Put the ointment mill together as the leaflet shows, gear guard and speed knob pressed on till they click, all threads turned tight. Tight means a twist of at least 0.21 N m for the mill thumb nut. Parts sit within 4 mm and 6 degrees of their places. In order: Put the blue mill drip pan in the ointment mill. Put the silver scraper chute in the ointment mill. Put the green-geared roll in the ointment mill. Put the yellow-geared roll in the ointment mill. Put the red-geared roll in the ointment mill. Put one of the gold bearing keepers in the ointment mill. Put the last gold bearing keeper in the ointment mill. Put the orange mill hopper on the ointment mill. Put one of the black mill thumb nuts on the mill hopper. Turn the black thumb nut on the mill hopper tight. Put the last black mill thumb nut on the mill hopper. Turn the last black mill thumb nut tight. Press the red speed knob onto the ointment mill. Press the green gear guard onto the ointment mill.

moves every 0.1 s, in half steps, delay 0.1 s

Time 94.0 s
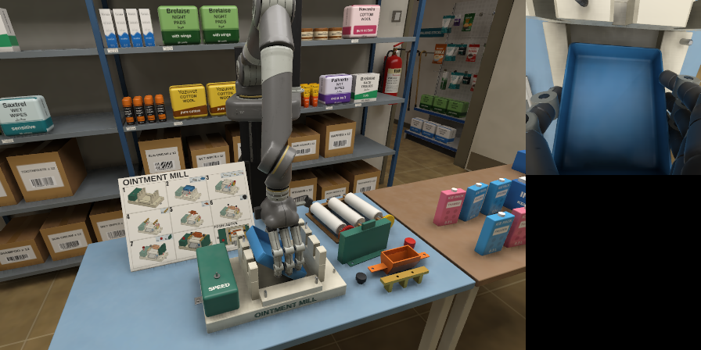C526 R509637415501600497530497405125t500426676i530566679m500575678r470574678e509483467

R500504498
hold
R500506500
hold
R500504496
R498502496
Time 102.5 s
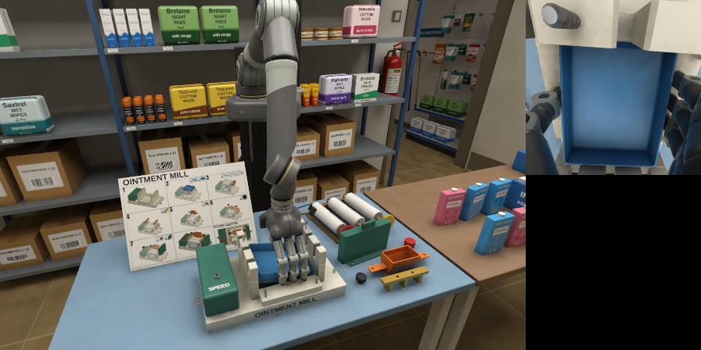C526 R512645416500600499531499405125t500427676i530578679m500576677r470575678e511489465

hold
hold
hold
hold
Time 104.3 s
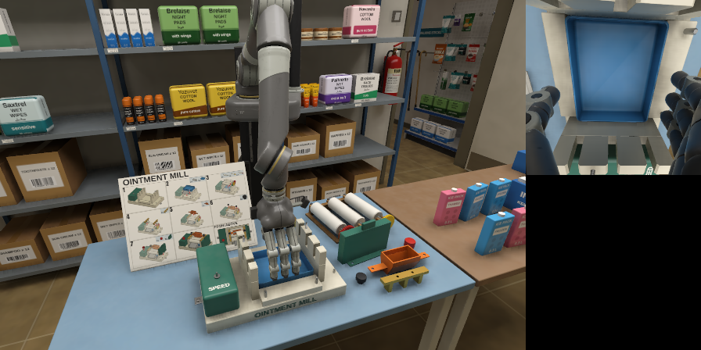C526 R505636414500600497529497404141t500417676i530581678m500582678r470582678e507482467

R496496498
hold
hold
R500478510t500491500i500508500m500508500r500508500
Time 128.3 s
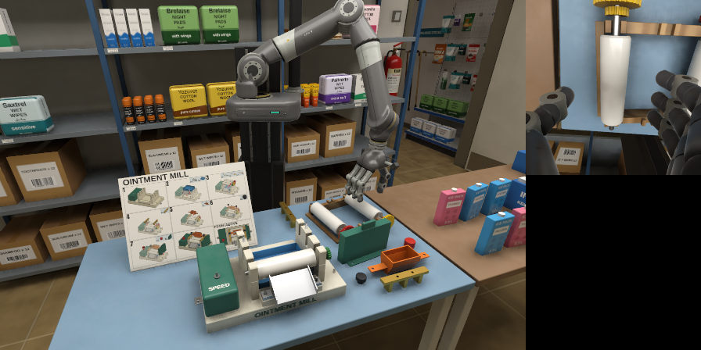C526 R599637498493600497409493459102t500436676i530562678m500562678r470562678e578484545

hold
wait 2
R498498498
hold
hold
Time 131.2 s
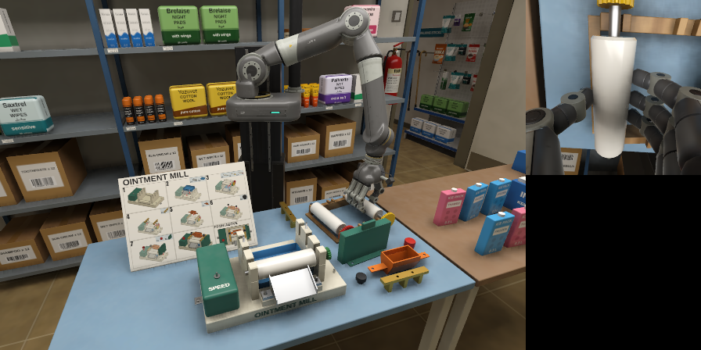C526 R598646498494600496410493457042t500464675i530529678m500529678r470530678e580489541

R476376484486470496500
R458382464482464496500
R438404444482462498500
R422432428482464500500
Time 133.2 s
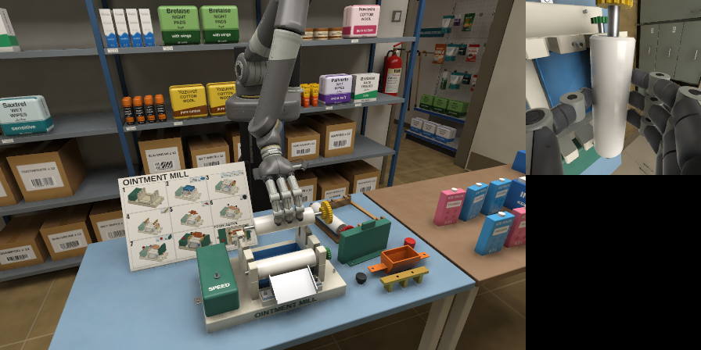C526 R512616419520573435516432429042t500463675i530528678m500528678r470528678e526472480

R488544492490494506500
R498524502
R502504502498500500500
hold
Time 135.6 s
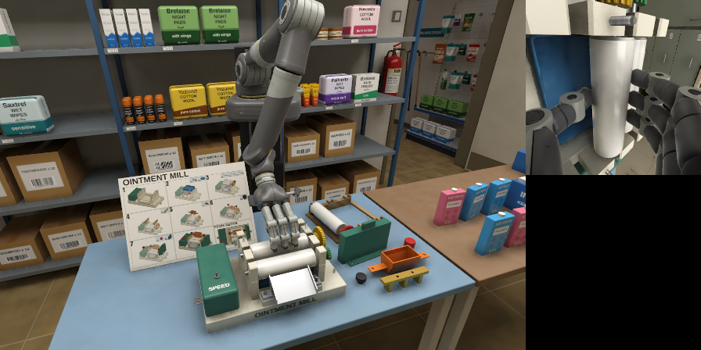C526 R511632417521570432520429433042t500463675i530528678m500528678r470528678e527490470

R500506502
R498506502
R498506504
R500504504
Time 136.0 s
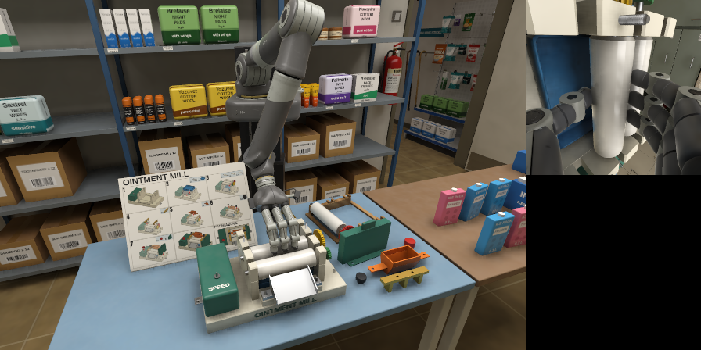C526 R510634417521570432520429432042t500463675i530528678m500528678r470528678e527492469

R502504502
R500506502
hold
hold
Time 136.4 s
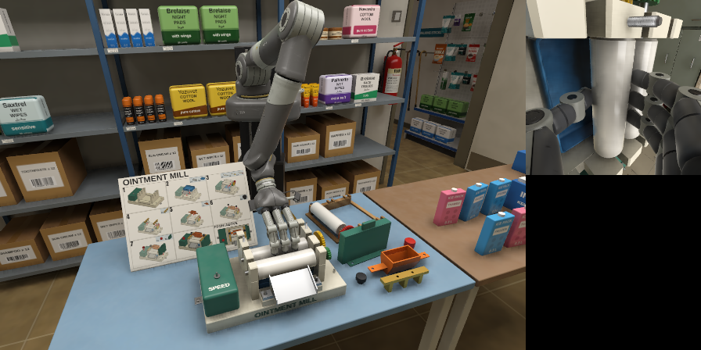C526 R511636417521570432520429433042t500463675i530528678m500528678r470528678e527494468

R498506500t500518496i500491498m500491498r500491498
Rt500502500i500499500m500499500r500499500
Rt500498500i500501500m500501500r500501500
R500504500t500497500i500502500m500502500r500502500
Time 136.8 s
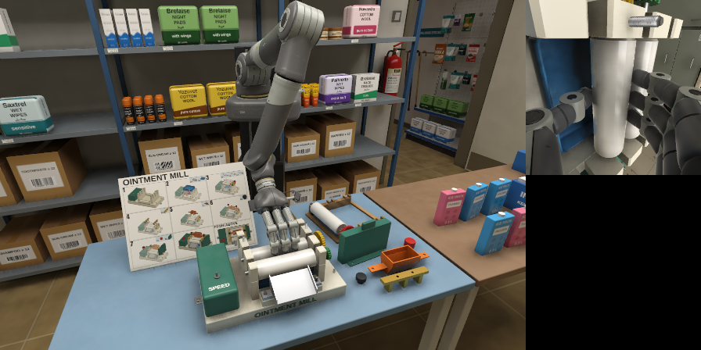C526 R511636417521570432520429433045t500462676i530530678m500530678r470530678e527494468

R498500502t500496500i500503500m500503500r500503500
R496494508t500493500i500510500m500510500r500510500
R492476524t500493500i500511499m500512499r500513499
R486454544502502500500t500497501i500508500m500508500r500509500e498454520
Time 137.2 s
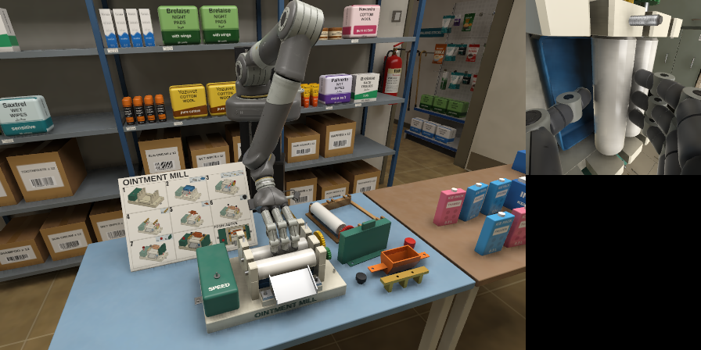C526 R510634419521570432520429433059t500456676i530538678m500539678r470539678e526491469

R484436564512512494500r500503500e490422536
R492430576522524486500t500501500e478394552
R514444582532536480500e484390566
R542464588540546478500
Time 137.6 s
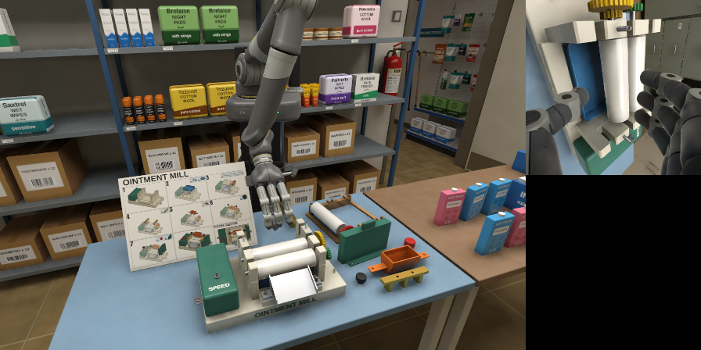C526 R509620435517578440500439421063t500456676i530542678m500542678r470542678e524471480

R566486586542552480500
R578504580542556482500
R584516576542558486500
R588522574540560490500
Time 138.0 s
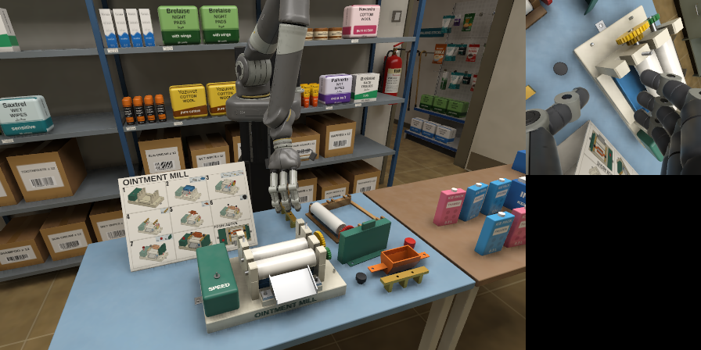C526 R525620453508591460458467416063t500456676i530542678m500542678r470542678e527459493

R588526574538560492500
R590528574536562496500
R588532570534562500500
R588534566530560502500
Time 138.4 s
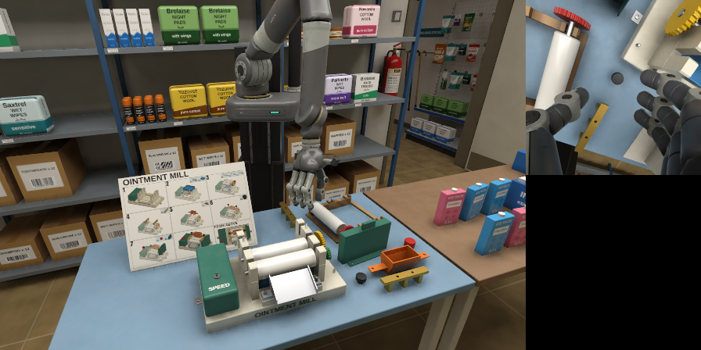C526 R543626470498599484421489440063t500456676i530542678m500542678r470542678e541462501

R582534552522546504500
R570534540514528504500
R550534528508512502500
R530530520
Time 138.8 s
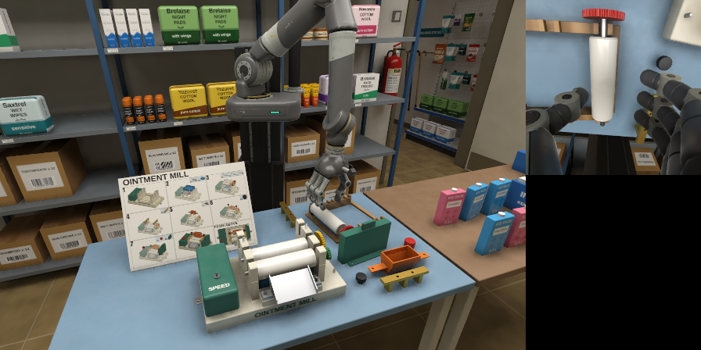C526 R559634479493600497409493460063t500456676i530542678m500542678r470542678e557470508

R514516512
hold
hold
hold
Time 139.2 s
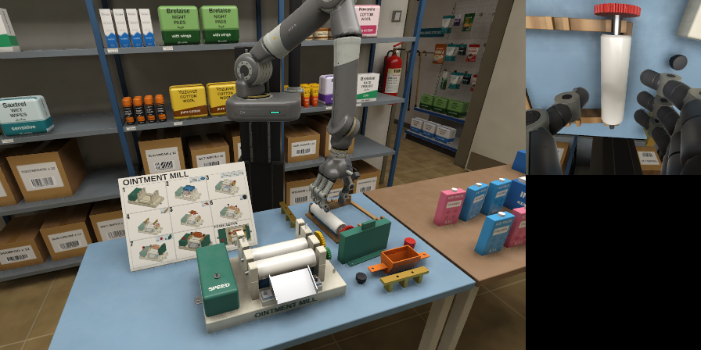C526 R561636481494600497409493460063t500456676i530542678m500542678r470542678e558472508

R498516498
R496534498t500506499i500496499m500496499r500497499
R494546498t500503500i500498500m500497500r500498500
R494552498t500509498i500495499m500495499r500495499
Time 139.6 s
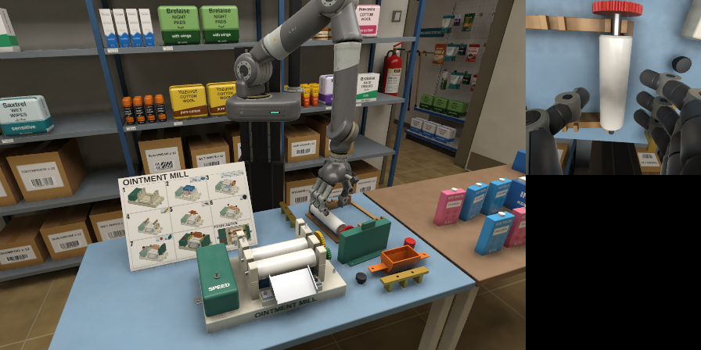C526 R560643480493600497409493459057t500459675i530540678m500540678r470540678e559477504

R496550498t500500501i500500501m500500501r500499500
R496540498498498498500m500501500
R498526500i500501500
R498512498t500498500
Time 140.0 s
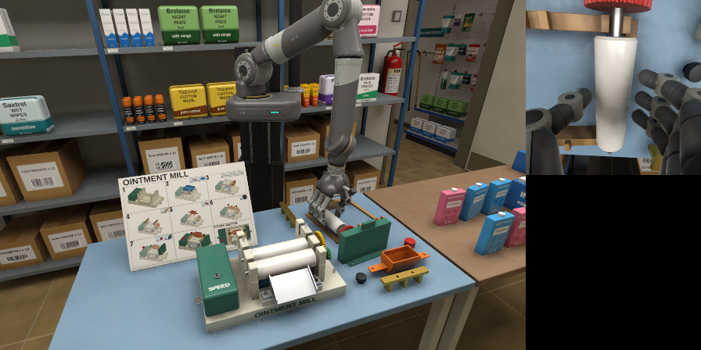C526 R559652480494600497409493459057t500459676i530539678m500539678r470539678e560485498

R500504500500500500500
hold
hold
hold
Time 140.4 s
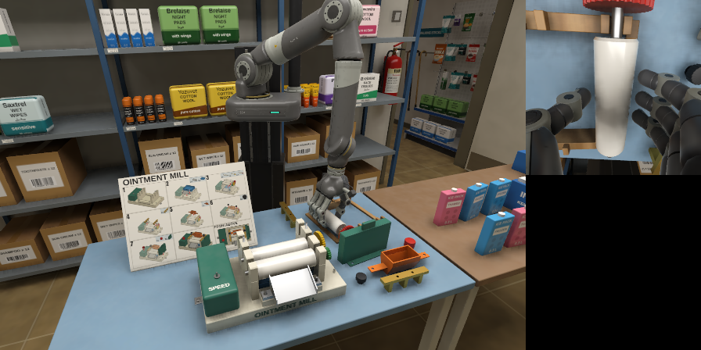C526 R559652480494600497409493459058t500458676i530539678m500540678r470539678e560486498

Rt500508500i500492500m500492500r500492500
Rt500503500i500499500m500499500r500499500
Rt500513497i500494499m500494499r500494499
Rt500505500i500495500m500495500r500496500
Rt500500501i500496500m500496500
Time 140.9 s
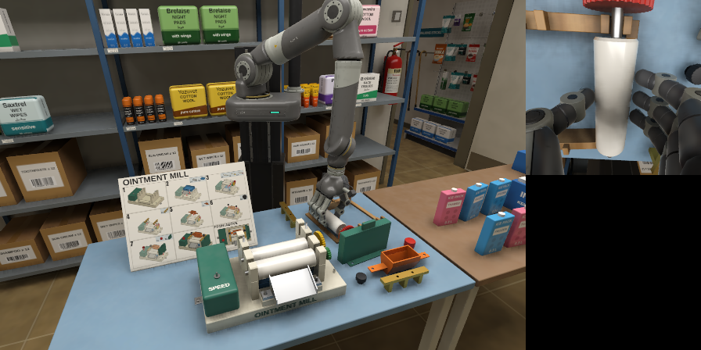C526 R559652480494600497409493459045t500465675i530534678m500534678r470534677e560486498

Rt500501500i500500501m500500501r500500501
Rt500514496i500495499m500495499r500495499
Rt500526491i500489497m500489497r500489497
Rt500531489i500484496m500484496r500485496
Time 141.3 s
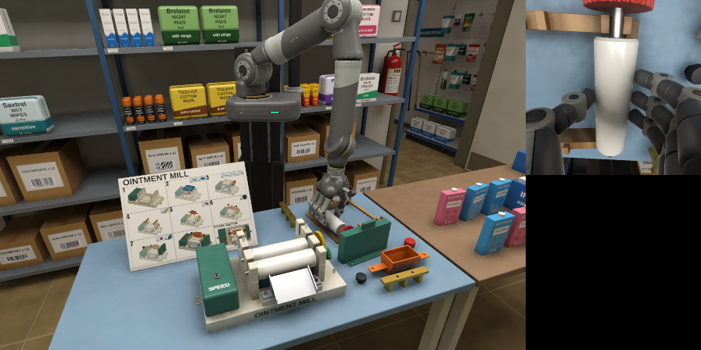C526 R559652480494600497409493459043t500467675i530533678m500533678r470533678e560486498

Rt500529489i500484496r500485496
Rt500530489i500483496m500483496r500483496
Ri500483495
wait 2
R498466500500498500500
R496428498498492498500
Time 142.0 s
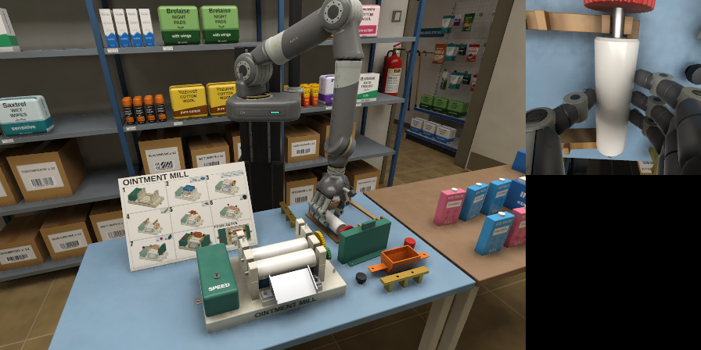C526 R559650480494600497409493458041t500467675i530533678m500533678r470533678e560484499

R494400490490478496500
R486384482482462496500
R478392460478454496500
R468412438478454498500
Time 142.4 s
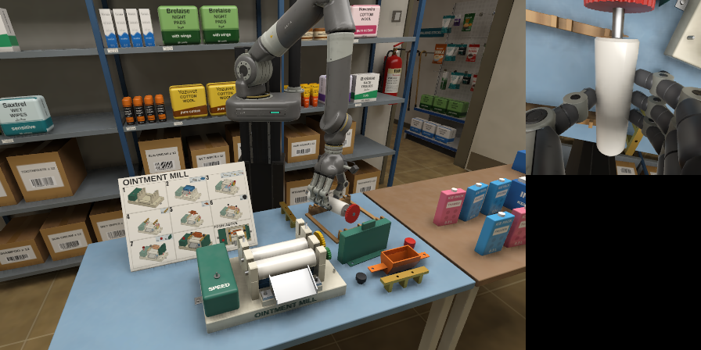C526 R556628475500599484423489437041t500467675i530532678m500533678r470533678e550463508

R458438418478456502500
R456454406476456502500
R456460404476456504500e456486476
R456458404474456506500e464490482
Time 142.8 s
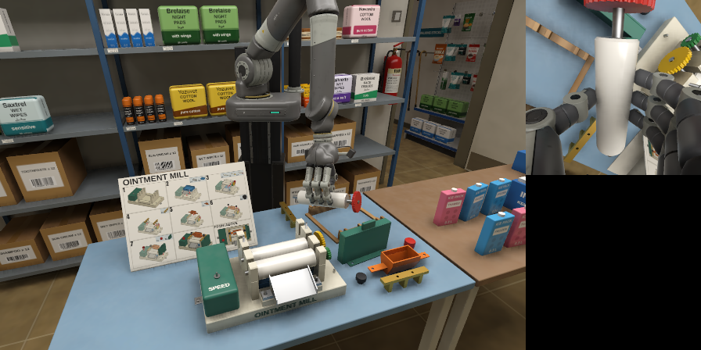C526 R547617455506594468449475418041t500467675i530532678m500533678r470533678e538456504

R446454418472458508500
R428452434472460510500
R410464450472460512500
R396480458470460512500
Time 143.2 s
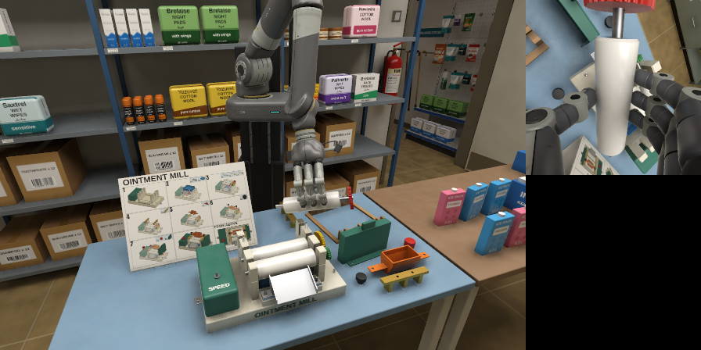C526 R532608439513587452480455413041t500467675i530532678m500532678r470532678e528453500

R392502464470462514500
R398520468470464516500
R420540476472470516500
R444556484476474514500e516600420
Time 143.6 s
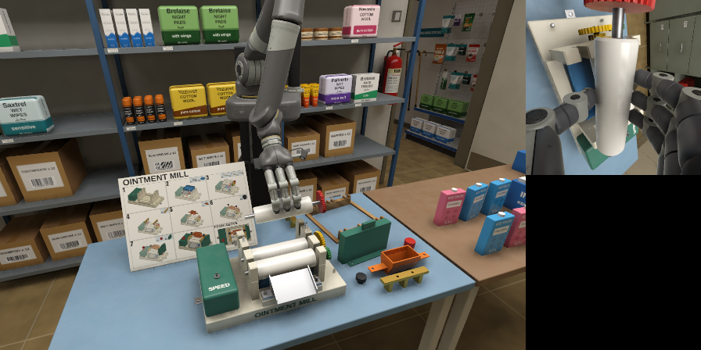C526 R510613431519577439510436424041t500467675i530532678m500532678r470532678e524465485

R470556492482482510500e518594436
R490542500488492506500e512568460
R496520504494498504500e504534482
R500504504
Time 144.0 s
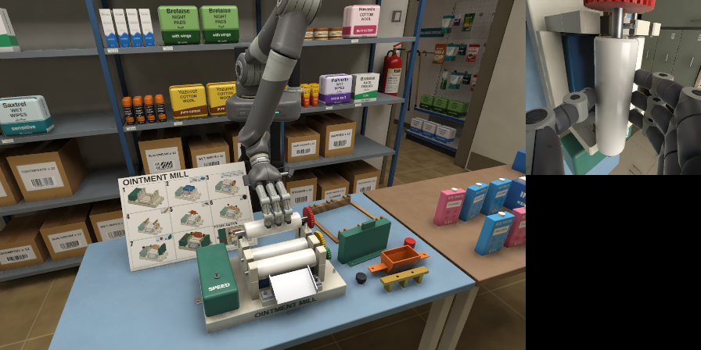C526 R506623430521572434521431431041t500467675i530532678m500532678r470532678e526480475

hold
hold
R500498500
R502500500498502502500
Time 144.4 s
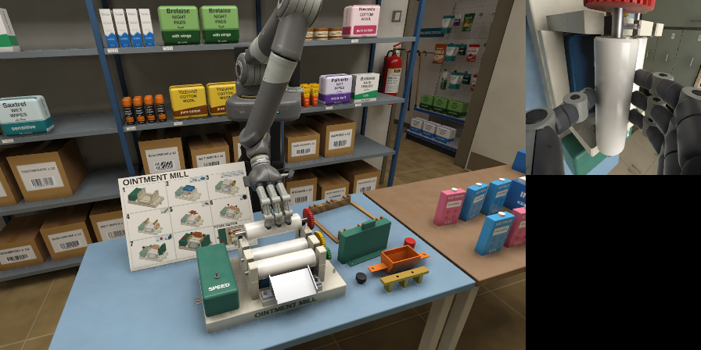C526 R507623430521572434521431431041t500467675i530532678m500532678r470532678e526480475

R502504500
R500506502
R498506502
R498506502
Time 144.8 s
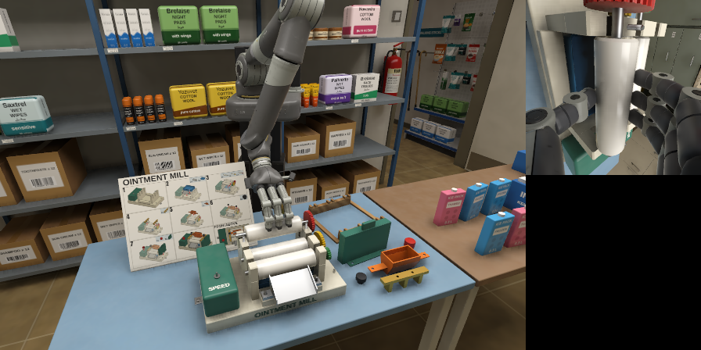C526 R507625430519572433521430431041t500467675i530532678m500532678r470532678e528483474

R500506502
R500506502
R500506502
R500506502
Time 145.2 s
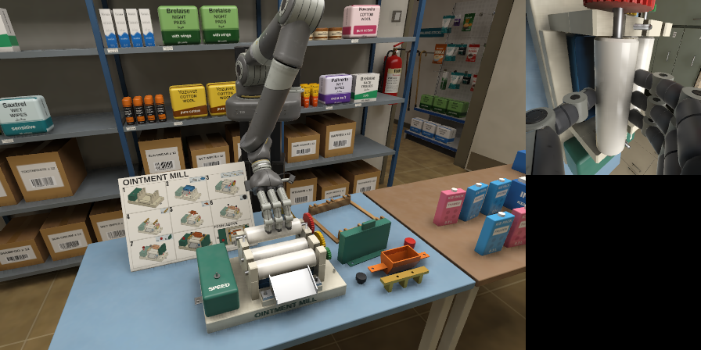C526 R507627430519572433521430431041t500467675i530532678m500532678r470532678e527485472

R500506502
R500506500
R498506500
R498506500
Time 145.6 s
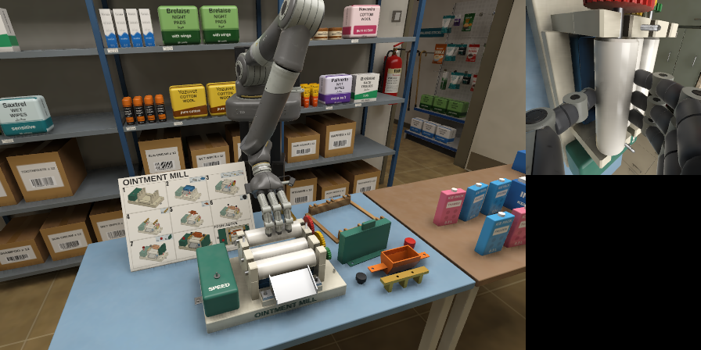C526 R507629430519572433521430431041t500467675i530532678m500532678r470532678e527487471

R500506502
R500506502
R500506502
R500506502
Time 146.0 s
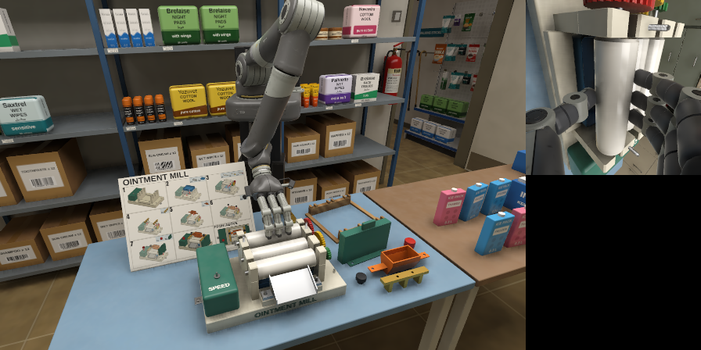C526 R507632430519572433521430431041t500467675i530532678m500532678r470532678e527490470

R500506500
R498506500
R498504502e508512500
R500506502e508512500
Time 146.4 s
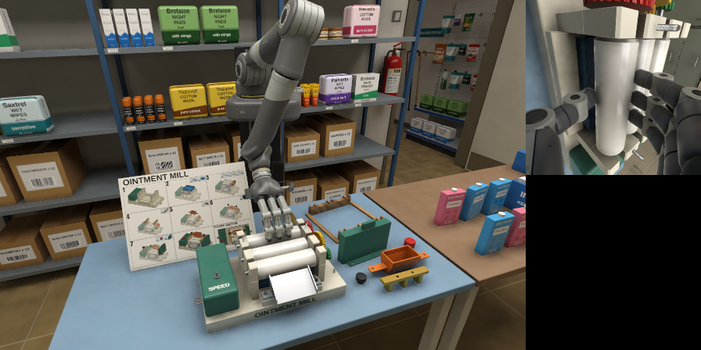C526 R507634430519572433521430431041t500467675i530532678m500532678r470532678e528492469

R500506502
R500506502
R498504500
hold
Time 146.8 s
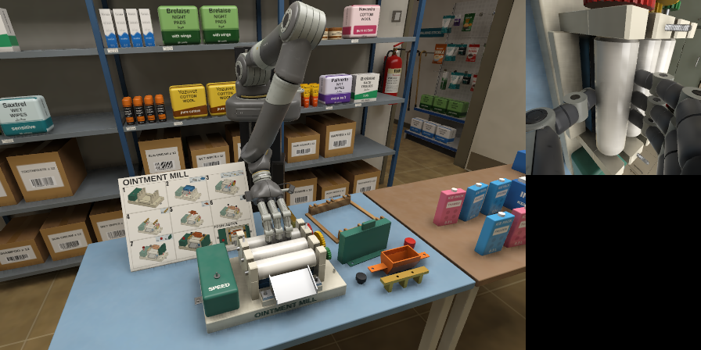C526 R507636430519572433521430432041t500467675i530532678m500532678r470532678e528494469

Rt500530489i500484496m500483495r500483495
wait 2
R500504500t500515496i500492498m500491498r500491498
Rt500499500i500499500m500499500r500499500
Rt500498500i500501500m500501500r500501500
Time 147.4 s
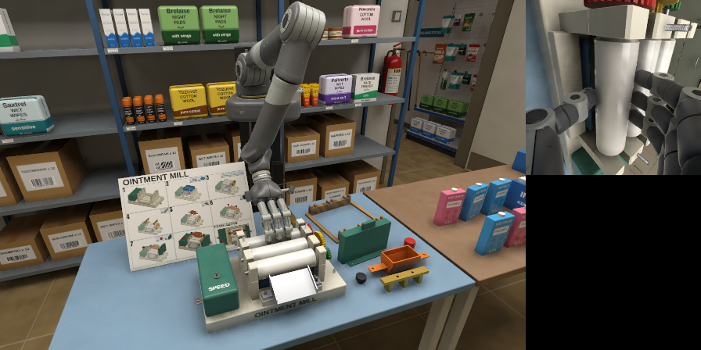C526 R507636430520571433521430432043t500467675i530533678m500533678r470533678e528494468

Rt500497500i500502500m500502500r500502500
R500500502t500497500i500503500m500503500r500503500
R498494508t500492500i500508500m500508500r500508500
R492476524t500487501i500513500m500513500r500513500
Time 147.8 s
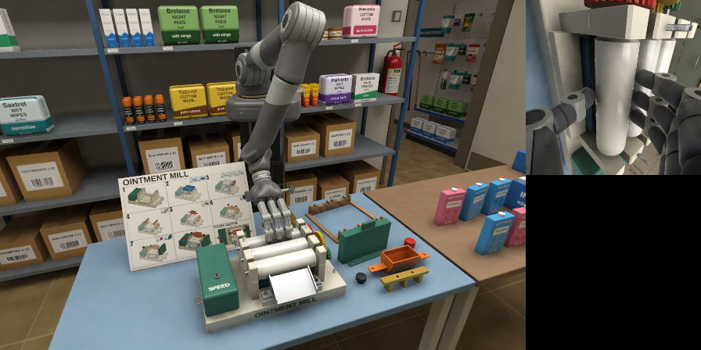C526 R507635431519572433521430432051t500462675i530537678m500537678r470537678e528494469

R488458540i500510500m500510500r500510500
R488452544502502498500
R494454538506506496500
R518454526514516490500e504426544
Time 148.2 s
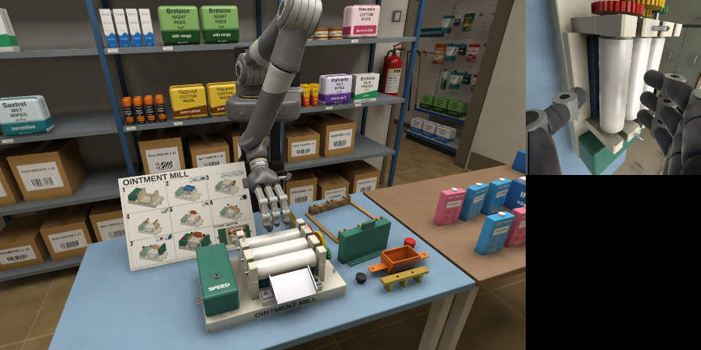C526 R504626439519573434518431430071t500452676i530547678m500547678r470547678e525483472

R548454514524528484500e514406570
R572458516530538480500e522402586
R584464522534544478500e514410588
R584482538536548480500
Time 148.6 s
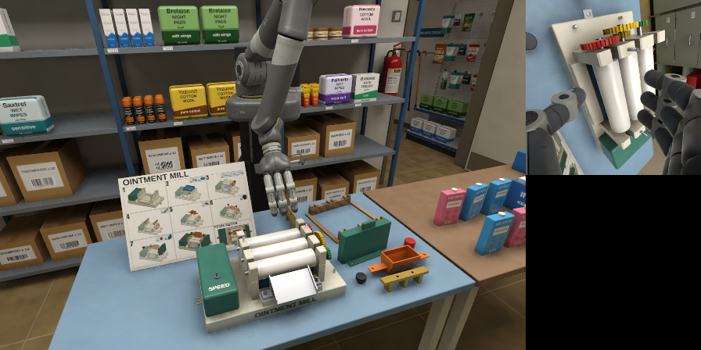C526 R518617444514583445488447416072t500451676i530547678m500547678r470547678e529463489

R578502558538554482500
R562524578538556484500
R544540588536558486500
R524548590534560490500
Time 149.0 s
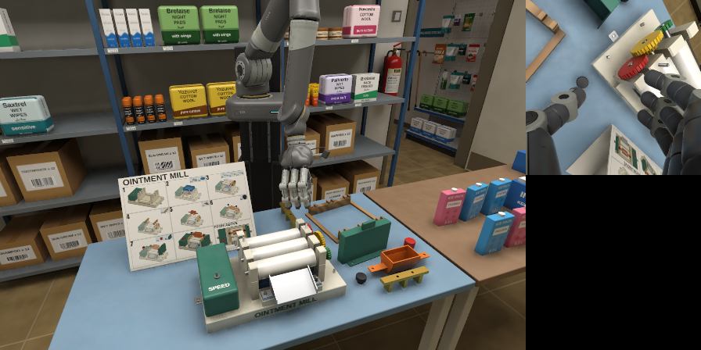C526 R532621460506594466445474420072t500451676i530547678m500547678r470547678e532459496

R510552592532562492500
R492550592532562496500
R474544590530562500500
R460530578526554502500
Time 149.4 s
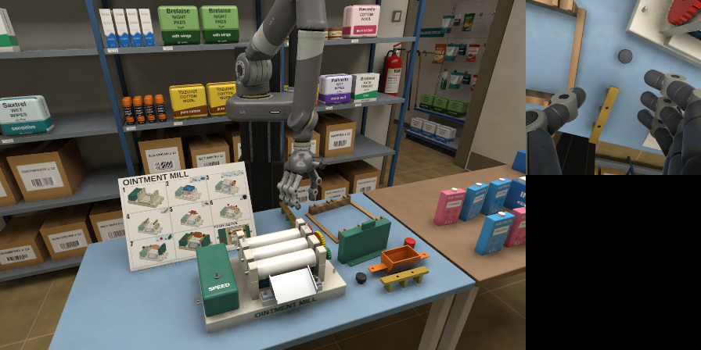C526 R531632481498599487413492452072t500451676i530547678m500547678r470547678e534465491

R450516562520544504500
R460514548512526502500
R480520540506510500500
R494516526
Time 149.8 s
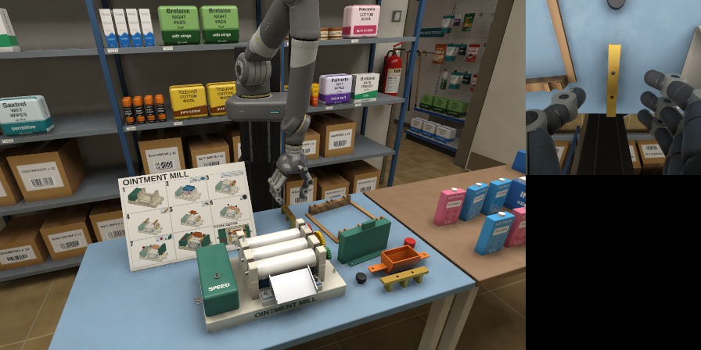C526 R523637493495600498404495472072t500451676i530547678m500547678r470547678e529469484

hold
hold
hold
R498516498500498500500t500502500i500498500m500498500r500498500e510518492
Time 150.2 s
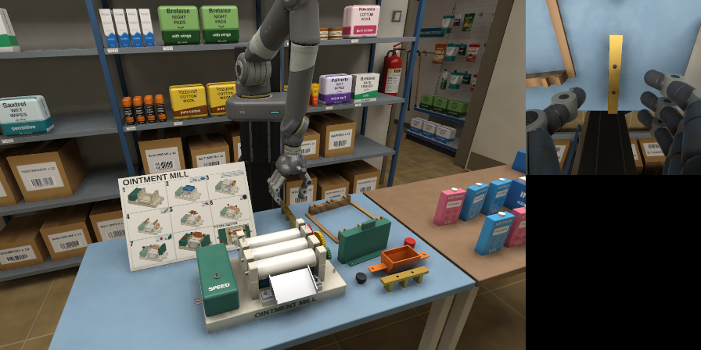C526 R523637494495600498404495472072t500451676i530547678m500547678r470547678e529470483

R496534498t500510500i500490500m500490500r500490500e512538478
R496548500t500512500i500488500m500488500r500488500e508554466
R496554498t500512500i500488500m500488500r500488500e506560462
R496550500t500512500i500488500m500487500r500487500e504556468
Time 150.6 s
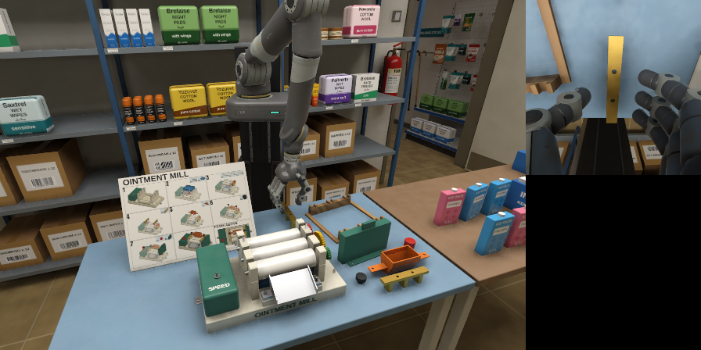C526 R522647494495600498404495471051t500461676i530536678m500536679r470536678e532481477

R498540500t500513500i500488500m500487500r500487500e502546476
R498526500t500513500i500488500m500487500r500487500e500530484
R498512500t500513500i500488500m500487500r500487500e500516492
R500504500t500512500i500489500m500494500r500494500e500508498
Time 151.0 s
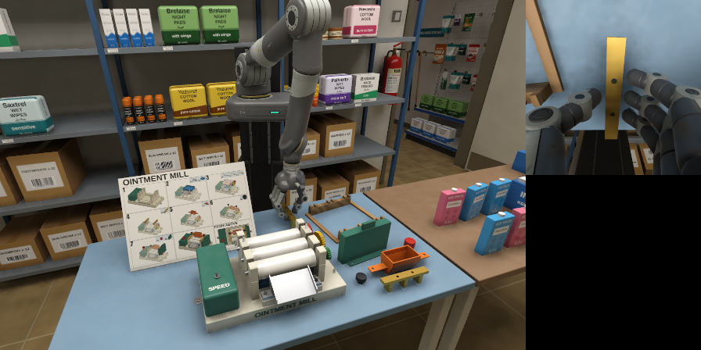C526 R522654494495600498404495471021t500476676i530522678m500521679r470521679e532488473

Rt500506500i500495500m500493500r500494500e500502500
R500500500t500502499i500499500m500497499r500497499
Rt500512495i500494497m500491497r500491497
Rt500523489i500488495m500487494r500486494
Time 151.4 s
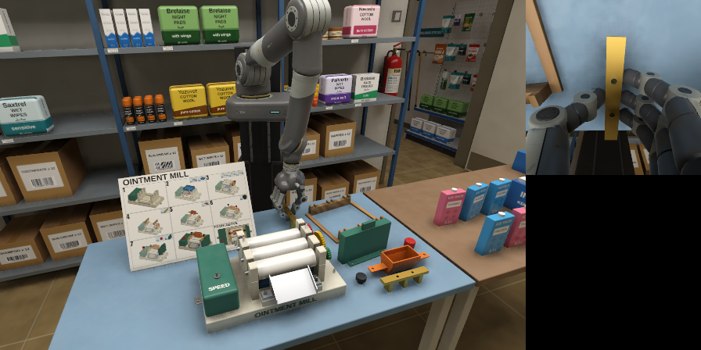C526 R522654494495600498404495471015t500479677i530518678m500518679r470518679e532489473

Rt500529486i500485494m500484493r500484493
R500494498t500530484i500485494m500483493r500483493
R500468496t500530484i500484493
R498436490m500483493
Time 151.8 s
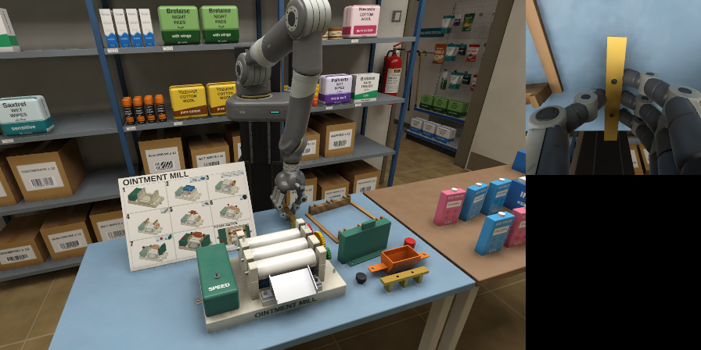C526 R522651493495600498404495471013t500480676i530517678m500517678r470517678e531486474

R492410468t500530485r500483493
R488402442
R480412420
R474426406500500502500
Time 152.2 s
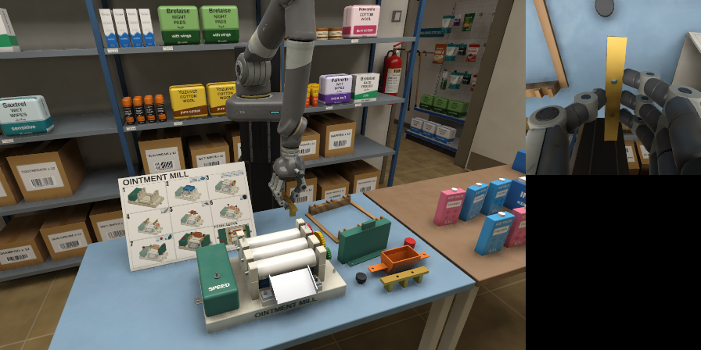C526 R519632482495600498404495471013t500480676i530517678m500517678r470517678e524464486

R472438396
R468446390
R464452388500500502500
R460456390
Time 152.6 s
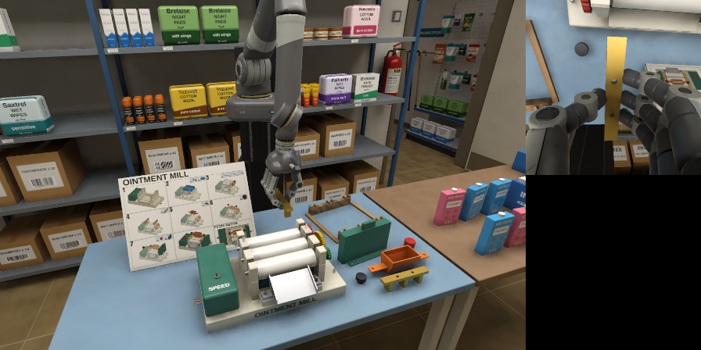C526 R512619458494600498404494471013t500480676i530517678m500517678r470517678e518457491

R460458390
R458460390498500502500
R452462390
R448466394
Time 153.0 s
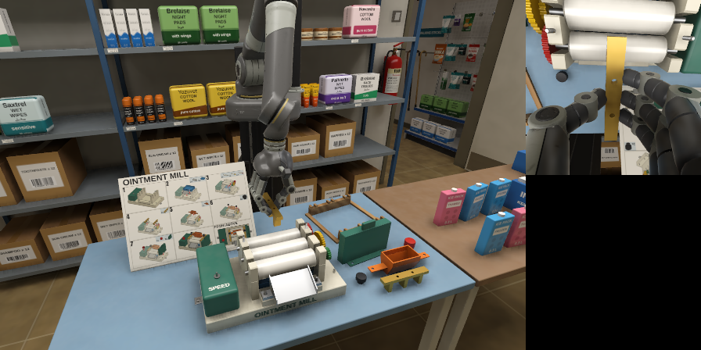C526 R502611434493600498405493471013t500480676i530517678m500517678r470517678e512458487

R444472396
R444480400498500502500
R452500416
R464520436
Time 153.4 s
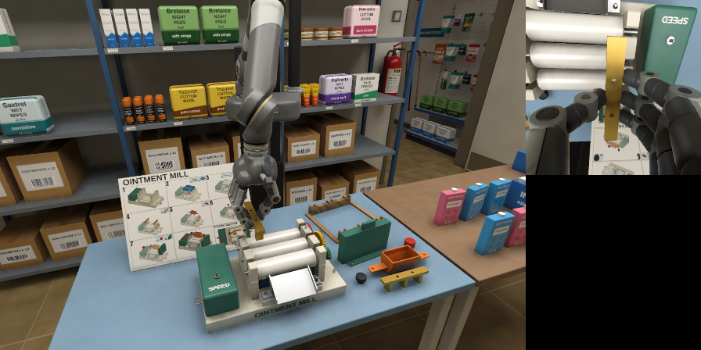C526 R489608413492600498405492471013t500480676i530517678m500517678r470517678e506465479

R478532464
R490534488
R500522500
hold
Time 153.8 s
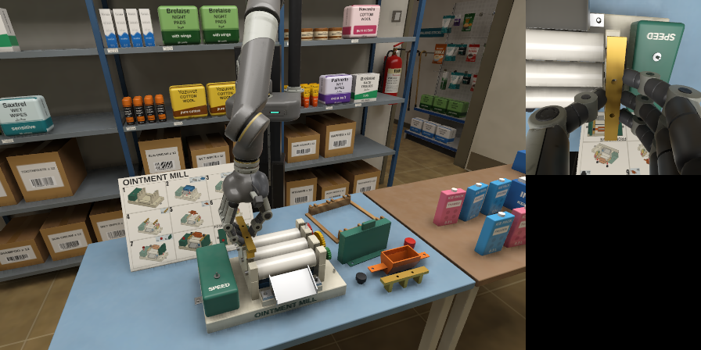C526 R486615408492600498405492471013t500480676i530517678m500517678r470517678e504472473

hold
hold
hold
R498502502
